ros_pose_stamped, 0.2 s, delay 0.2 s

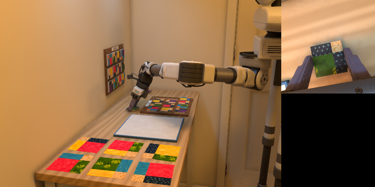R 812 -41 821, 42 -3 -91, -8 -100 0, 56. Base. Camera 414 1336 1283, 24 -93 -26, -97 -24 -1
pose: {position: {x: 0.8117, y: -0.0406, z: 0.8206}, orientation: {x: 0.975, y: -0.040, z: 0.217, w: 0.008}}
gripper: {position: 0.0555}
base: {forward: 0.0000, left: 0.0000, turn_left: 0.000}

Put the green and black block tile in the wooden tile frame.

pose: {position: {x: 0.8114, y: -0.0409, z: 0.8281}, orientation: {x: 0.975, y: -0.040, z: 0.217, w: 0.008}}
gripper: {position: 0.0447}
base: {forward: 0.0000, left: 0.0003, turn_left: 0.000}
